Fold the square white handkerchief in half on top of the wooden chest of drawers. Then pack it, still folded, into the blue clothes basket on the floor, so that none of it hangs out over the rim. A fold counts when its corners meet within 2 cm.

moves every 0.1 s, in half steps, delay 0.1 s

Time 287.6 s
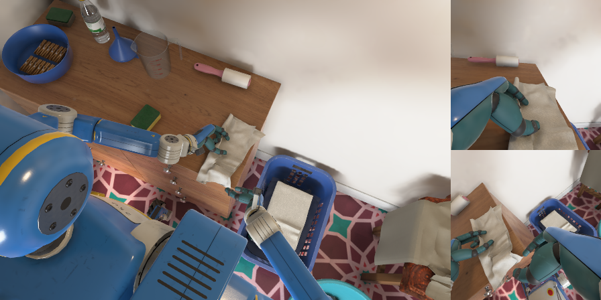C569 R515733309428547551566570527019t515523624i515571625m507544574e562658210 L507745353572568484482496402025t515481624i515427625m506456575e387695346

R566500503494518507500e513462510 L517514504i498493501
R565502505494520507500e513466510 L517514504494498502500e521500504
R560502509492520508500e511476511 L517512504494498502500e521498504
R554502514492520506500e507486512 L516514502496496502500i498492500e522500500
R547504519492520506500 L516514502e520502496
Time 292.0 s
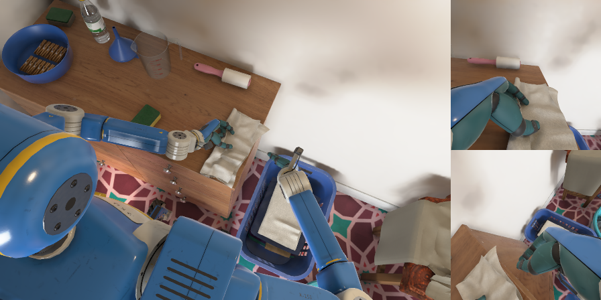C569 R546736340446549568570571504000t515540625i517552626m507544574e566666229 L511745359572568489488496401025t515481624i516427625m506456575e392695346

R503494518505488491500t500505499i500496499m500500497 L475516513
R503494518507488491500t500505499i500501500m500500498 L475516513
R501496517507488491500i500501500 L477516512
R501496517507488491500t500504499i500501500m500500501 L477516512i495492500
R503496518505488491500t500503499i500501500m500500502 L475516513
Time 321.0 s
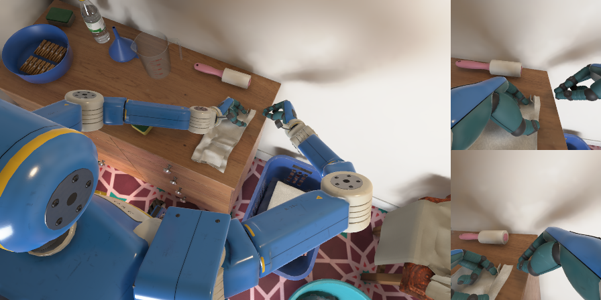C569 R543737382433567533544500590000t514539625i518550625m507544574e566651283 L523744379570571490501485401025t515480624i515426625m507456574e408688352

hold
hold
hold
hold
Li499499501
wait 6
Rt501503499i500502500
hold
Li499499499
hold
hold
hold
Rm500500499
hold
hold
Li500499501
hold
hold
Rt500503499
hold
hold
R485502506
R471506514
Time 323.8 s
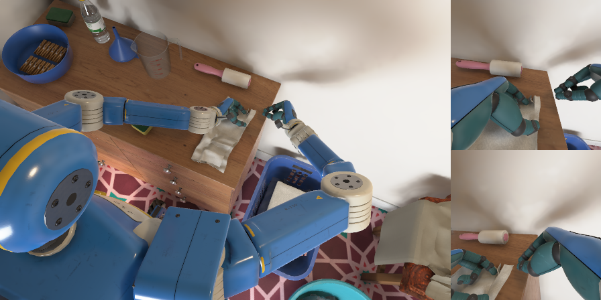C569 R543738382433567533544500590000t514538625i518550625m507544573e566651283 L523744379570571490501485401024t515480624i515426626m507456574e408688352

R460510519
R460510519
R465512515
R474512511
R481514506 Li499498500
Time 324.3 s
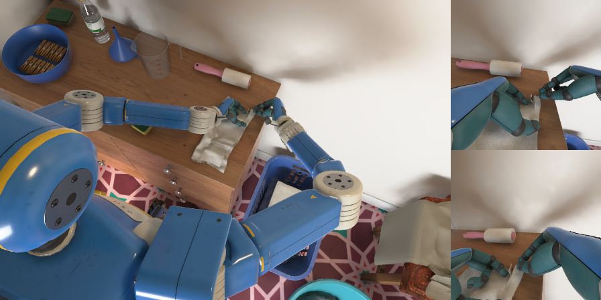C569 R535741386433567533544500590000t514538625i518550625m507544573e563656285 L523744379570571490501485401024t515480624i515426626m507456574e408688352

R486510504
R488508503
R490508502t501509497i501494497m500500498
R490506502t502513496i502490496m500500497
R491506504t502513496i502490496m500500497 Li499499499
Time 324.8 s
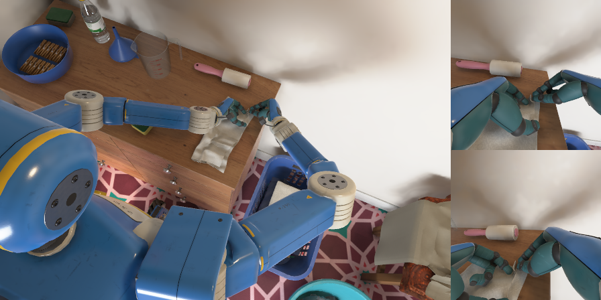C569 R532744387433567533544500590000t514539624i518548625m507544572e561660286 L523744379570571490501485401025t515480624i515426626m507456574e408688352

R491506504t502514496i501491496m500500497
R490506502m500500497
Rt502512496i498494497m500500497
Rt502511497m500500497
Rt502511497i499491496m500500497 Li500499501
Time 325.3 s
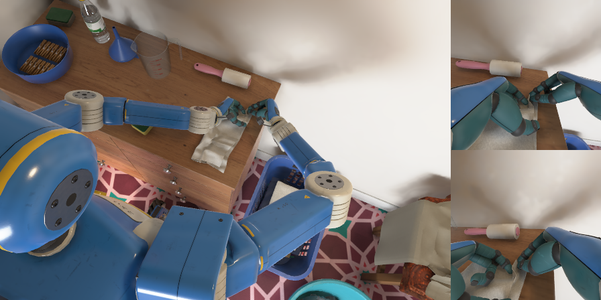C569 R531745388433567533544500590000t514541624i519549625m507544567e560662287 L523744379570571490501485401025t515480624i515425625m507456574e408688352

Rt502513496i501488495m500500497
hold
Rm500501498
Rt503513496 L496490502e499490509
L494478500
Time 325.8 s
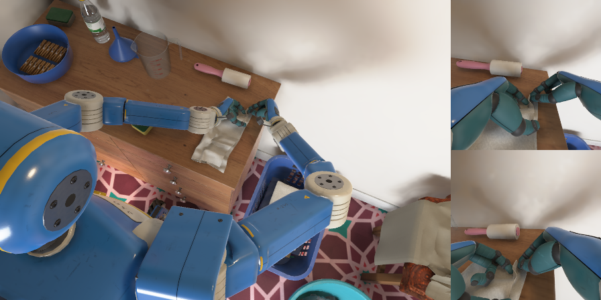C569 R531745388433567533544500590000t513541624i517550625m507544563e560662287 L522744379570571490501485401025t515480624i515426625m507456574e408688352

L487470505502504499500
L481468506503512501500i500501500
L474474511504520500500
L471480514506524500500
L470486517506526500500
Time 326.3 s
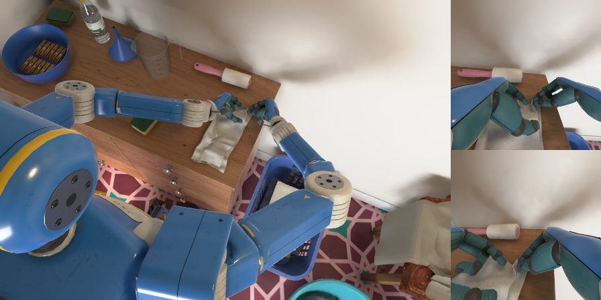C569 R531745388433567533544500590000t514541625i517550625m507545563e560662287 L518739380569571486492488401025t515480624i515425626m507456574e403684357

L470486517506528500500
L468488518506528500500e469458530
L468488518508528499500e474454530
L470488517508528499500
L471486514506528500500
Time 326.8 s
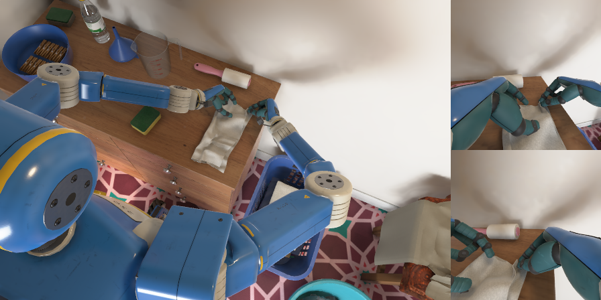C569 R531745388433567533544500590000t514541625i517550625m507545563e560662287 L511736384564572475469494405025t515480624i515425626m507456574e394675363

L469488515507526501500
L466490518507526501500
L456496525504522500500
L445502529504518498500
L440510532
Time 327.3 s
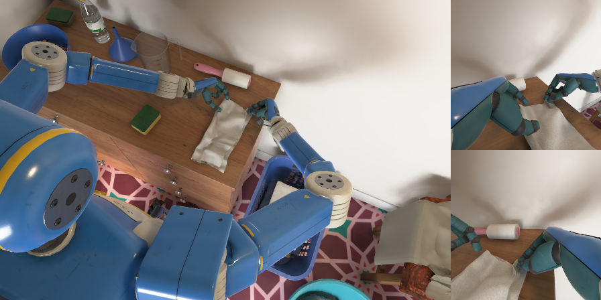C569 R531745388433567533544500590000t514541625i517550625m507545563e560662287 L502734389558574466450499414025t515480624i515425626m507456574e390663369

L441514529
L448516526
L457514522
L475506513
hold
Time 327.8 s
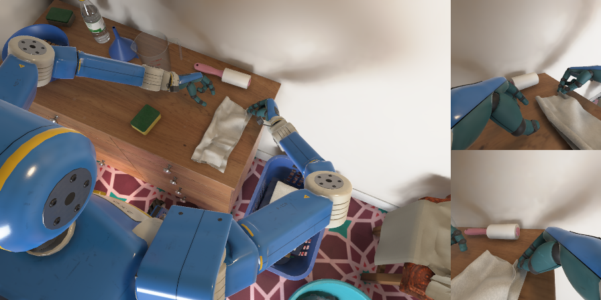C569 R531745388433567533544500590000t513541625i517550625m507545563e560662287 L490738396557574465447500415025t515480624i515425626m507456574e383659370

L497498499
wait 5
L501498497
hold
hold
hold
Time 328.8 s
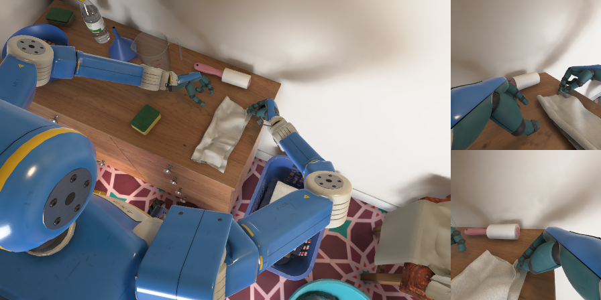C569 R531745388433567533544500590000t513541625i517550625m507545563e560662287 L489738396557574465447500415025t515480624i515425626m507456574e382659370

L509494496498504505500
L520492496498506512500
L533486495496510517500
L537488495493510520500
L542484496494512522500
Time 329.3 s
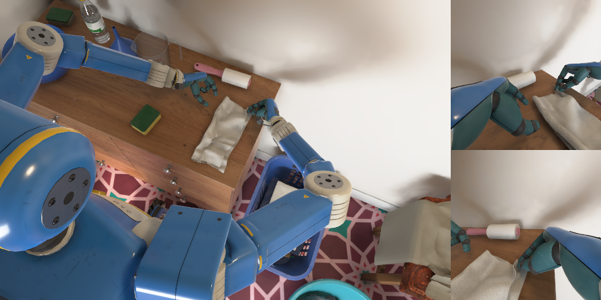C569 R530745388433567533544500590000t513542625i517550625m507545563e560662287 L494737395549577460443494418025t515480624i515425626m507456574e391651373

L542484496495512524500
L540482498497512523500
L540482498497510523500
L543488495497510523500e628470449
L544496492496510521500e595498452
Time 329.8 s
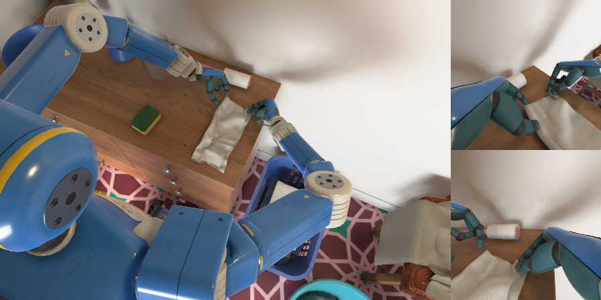C569 R531745388433567533544500590000t514541625i517550625m507545563e560662287 L504734394530583453438479424025t515480624i515425626m507456574e424629370

L540510488e558526467
L533522486499502507500e533540480
L521530487e515544489
L514528492
L507526495
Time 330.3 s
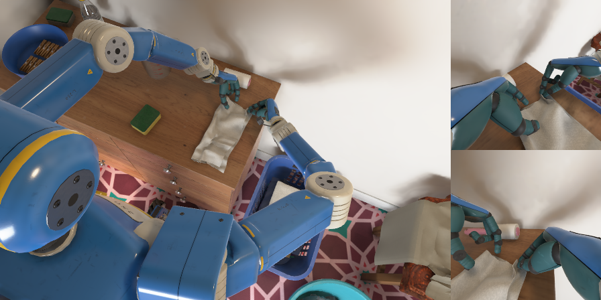C569 R531745388433567533544500590000t514541625i517550625m507545563e560662287 L512738391521584450437472427025t515480624i515425626m507456574e438633362

L501522497
R498498496 L497520497
R500494496 L496516500
R502486495
R505476491 L497504497
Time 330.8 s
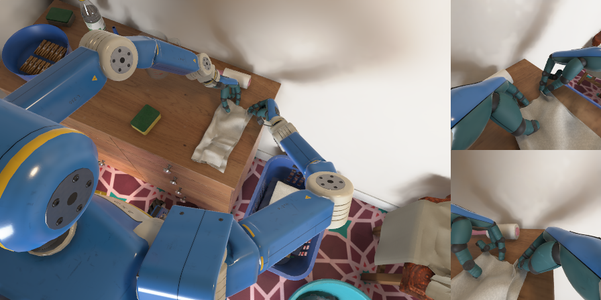C569 R531745388433567533544500590000t513542625i517550625m507545563e560662287 L513743391521584450437473427024t515480624i516427625m507456574e439640361

R511468485
R517466478t503511497i502488496 Li499497500
R516468476t503512496i502487495
R512472478 Li499496500
R505482487t503509497i501492497
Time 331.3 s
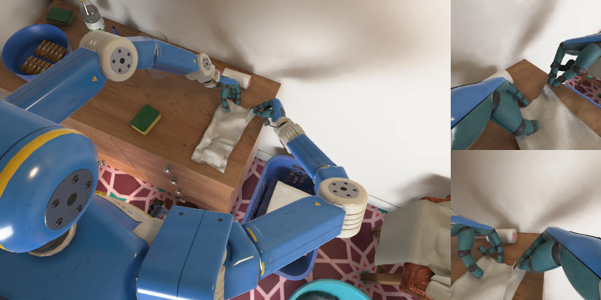C569 R535738383434567533544500590000t512542625i517550625m507545563e565657282 L513743391521584451437473427024t515480624i515428625m507456574e439640361

Rm500500501 Li499496501
Rt503510497 Li499496501
Rt504511497i502490497 Li499495501
Rt503504499i501497499
Rt503503499i501497499m500499502
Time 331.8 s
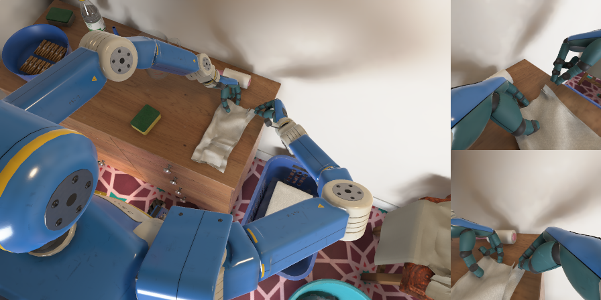C569 R535737382433567533544500590000t513542625i517551626m507545564e566655280 L513743391521584451437473427024t515480624i515427625m507456574e439640361

Rt502500499i500501500m500499505
Ri500502500m500499507 Li499494501
Rm500500507
hold
Rt502504499i500501500m500500503 Li499493500
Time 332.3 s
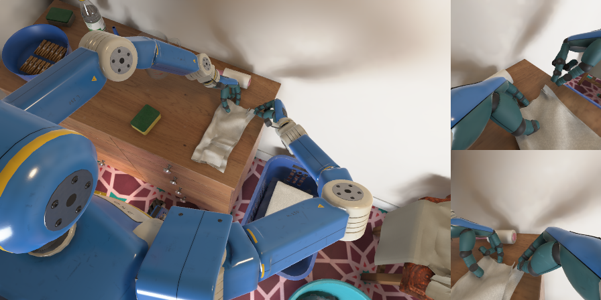C569 R535737382433567533544500590000t513539625i518550625m507544571e566655280 L513743391521584451437473427024t515480624i515427626m507456574e439640361

hold
Li499493500
hold
Li499493501
Rt501503499i500502500
Li499492501
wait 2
Rt501504499
hold
Rm500500499
hold
Rt501503499 Li498491500
hold
R491500504
R476502510
R462504518t501504499
R451506523
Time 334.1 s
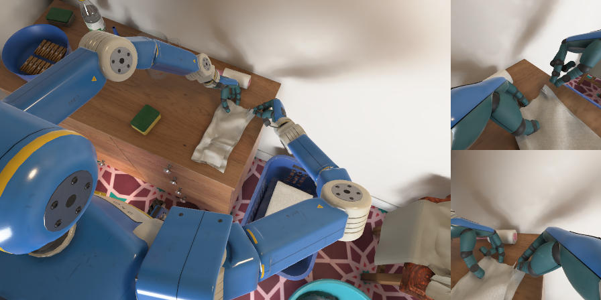C569 R534737383433567533544500590000t513539624i518549625m507543572e566657280 L513743391521584451437473427024t515480624i515426625m507456574e439640361

R453510522 Li499491501
R459518517
R474522511t501503499
R488522507
R495522504
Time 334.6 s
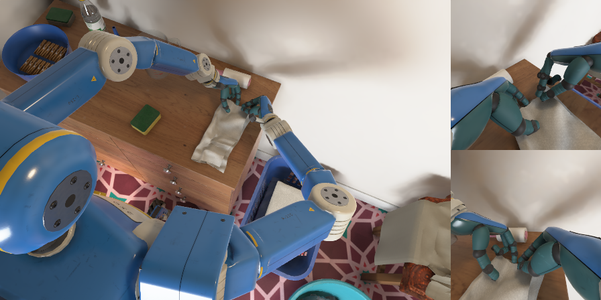C569 R524740388433567533544500590000t513539624i518549625m507543572e561666281 L513743391521584451437473427024t515480624i515426625m507456574e439640361

R498522501i500502500
R503518497m500500499
R511508495
R516500496t502507498i501496498m500500498
R517500493t502511497i501493497m500500497
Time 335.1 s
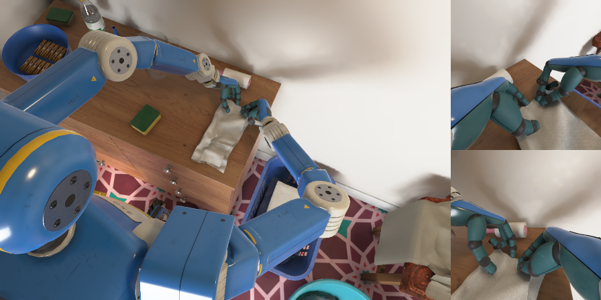C569 R524745388433567533544500590000t513539624i518549625m507544572e559668283 L513743391521584451437473427024t515480624i515426625m507456574e439640361

R515500494t502512497i501492497m500500497
R515498494t502513496i501492496m500500497
R515498494t502514496i501491496m500500497
R515500494i500491496m500500497
R513500495t503514496m500500497
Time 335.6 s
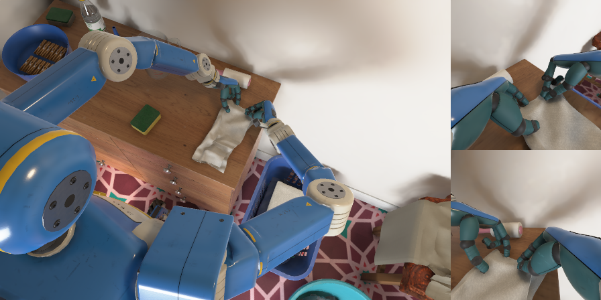C569 R528745386433567533544500590000t513539625i520546624m507544568e561665283 L513743391521584451437473427024t515480624i515426625m507456574e439640361

R516500496m500500497
R512500497t503514496i500489495
R506500498t503513496i501488495m500501498
hold
Rm500501499
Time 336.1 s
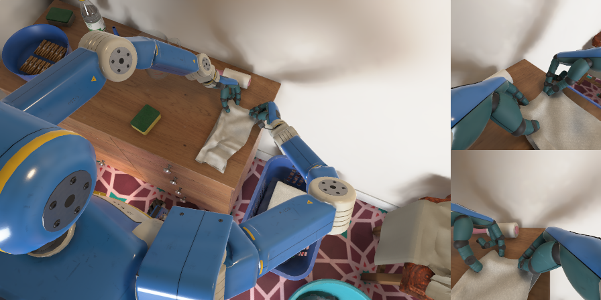C569 R532745385433567533544500590000t513541625i517550625m507544564e562662284 L513743391521584451437473427024t515480624i515426625m507456574e439640361

hold
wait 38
L498490501
L499478503
L498464505
L493458505i500505500
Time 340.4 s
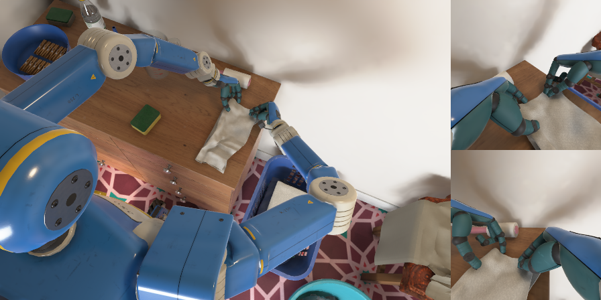C569 R532745385433567533544500590000t514541625i518550625m507545563e562662284 L513741391521584450437473427029t515480624i514418626m507456574e439638361

L477454507i501508500
L456458508499500498500
L445472508502496490500i501504499
L448490505504492483500
L455506501504490479500
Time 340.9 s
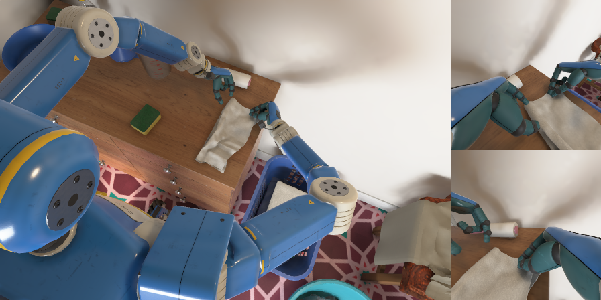C569 R532745385433567533544500590000t514541625i518550625m507545563e562662284 L507732393524584451438475426025t515481624i515425626m507456574e431627366

L466512501504490479500
L470516500504488479500
L471514499506488478500
L470514500505488476500
L470514500506488478500
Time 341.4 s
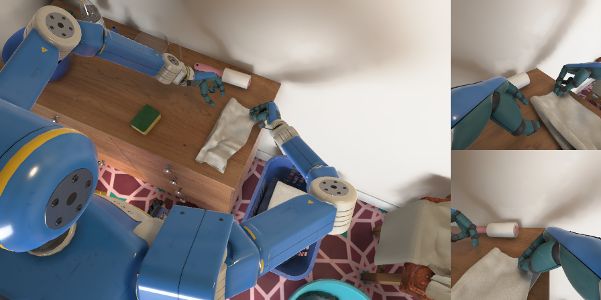C569 R532745385433567533544500590000t513542625i518550625m507545563e562662284 L498736393544580459442490419025t515481624i515426625m507456574e405639374

L474512500505490481500
L480508500505492485500
L487504501502496490500
hold
hold
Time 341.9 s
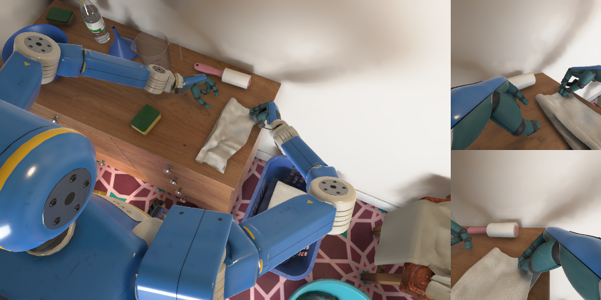C569 R532745385433567533544500590000t513542625i518550625m507545563e562662284 L494738394556575465447500415025t515481624i515426625m507456574e387657371

hold
hold
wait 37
L509498496495502504500
L520496496492502508500
L528496495491504510500
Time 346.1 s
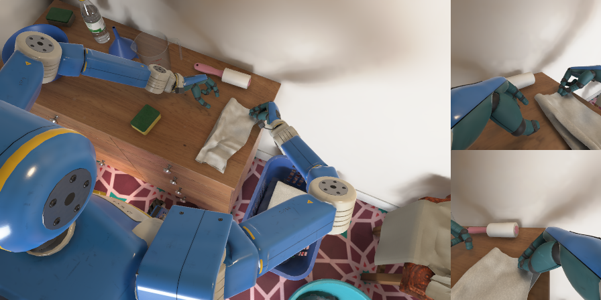C569 R532745385433567533544500590000t513542625i518550625m507545563e562662284 L495738393555575463446498416025t515481624i515426625m507456574e388657372

L528496495490504513500
L528496495490504513500
L527494497490504513500
L527498497490504513500
L529500497493504509500
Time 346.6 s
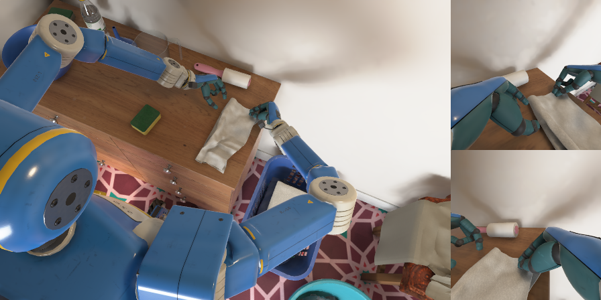C569 R532745385433567533544500590000t513542625i518550625m507545563e562662284 L502738392546576455444485418025t515481624i515426625m507456574e405645374

L525504492496502506500
L520506490
L516508491
L516510491
L512510493
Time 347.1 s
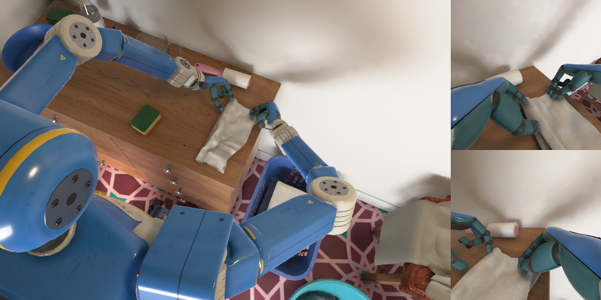C569 R532745385433567533544500590000t513542625i518550625m507545563e562662284 L507740390543576452444481419025t515481624i515426625m507456574e417642372

L511510491
L508514492
L504516494
R499500498 L500514496
R501500497 L501510497
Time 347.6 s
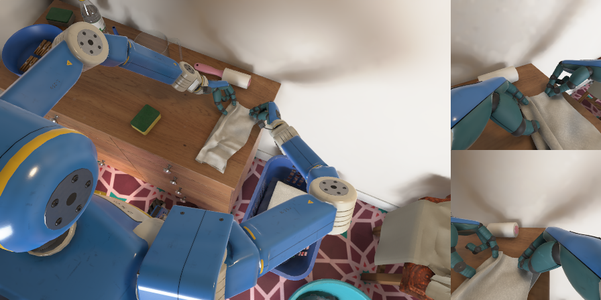C569 R532745385433567533544500590000t513542625i518550625m507545563e562662284 L510743389543577452444481419025t515481624i515426625m507456574e420645370

R507500495 L500506500
R512500493
R517500493 Li499498501
R517500493
R517498493 Li499497501
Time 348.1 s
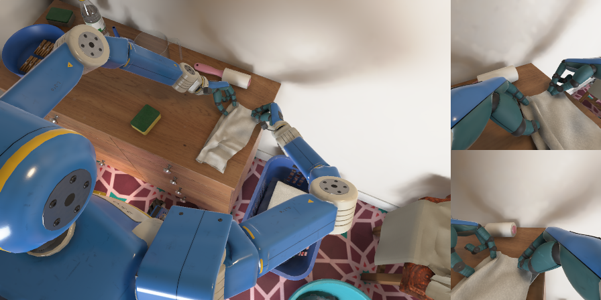C569 R534745384433567533544500590000t514541625i518550625m507545563e562661284 L510744389543577452444482419024t515481624i516428625m507456574e420647370

R514496492
R512486493 Li499496501
R510476492 Li499495501
R518470486
R529468477 Li499494500
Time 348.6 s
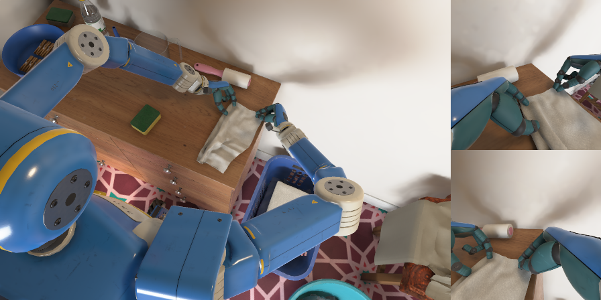C569 R537742382433567533544500590000t512542624i518550625m507545563e564658283 L510744389543577453444482419023t515480624i515428626m507456574e420647370

R536470472 Li499494500
R540472470 Li499493500
R537476474t503505499i499497499
R530480479t503504498i500498499m500500502
R514488488i500498499m500499504 L497504497i498493501
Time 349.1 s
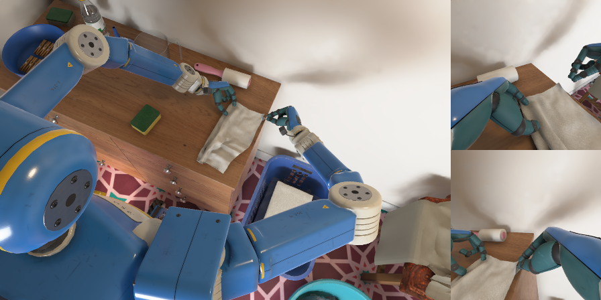C569 R547736375434567533544500590000t512541625i517551626m507545563e568650278 L510744389543577453444482419024t515480624i515427625m507456574e420647370

R505494496t503503499i501498500m500499505
Rt502501500i500503501m500499506
Rt502503499i500502500m500500506
Rt502505498i500497499m500500503 Li499493500
Rm499500500
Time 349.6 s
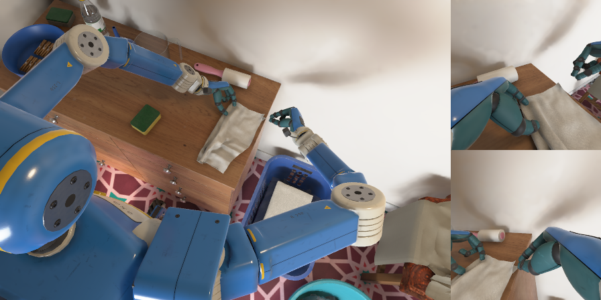C569 R548735374433567533544500590000t513541624i518552626m507544571e569648277 L510744389543577453444482419024t515480624i515426626m507456574e420647370

Rm500500498
R499500503m500500498
Rm500500498
hold
Ri501497499 Li498493501
hold
Li498492501
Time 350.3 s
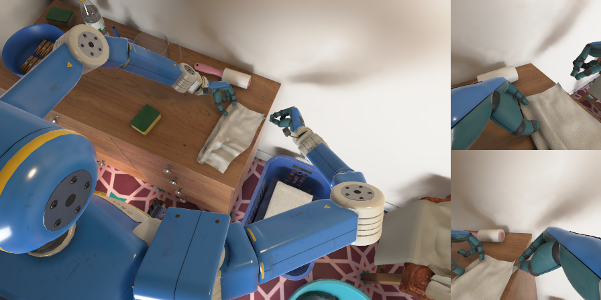C569 R548735374433567533544500590000t513541624i517552626m506544568e569648277 L510744389543577452444482419024t515480624i515426625m507456574e420647370

R498498501498502501500t501501500i500500499
R498500501494508502500t501490501i499511502m500500503 Li499492500
R496502502492514506500t501477500i499523501m500500505
R496506502489520509500t501475500i498525500m500500506
R494506502488526512500
R494506502486528512500t500492500
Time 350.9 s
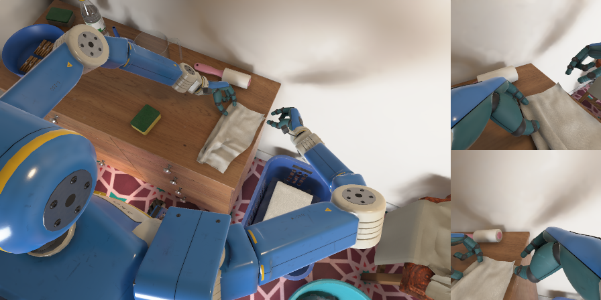C569 R548736375434566535552506585018t514524624i517570627m506543573e569649276 L510744389543577452444482419024t515480624i515426625m507456574e420647370

R494506500486528512500i499502500
R494506502485526511500i499500500
R496508500485528511500
R495504504486528512500
R494506502486528512500t501501500i500499499
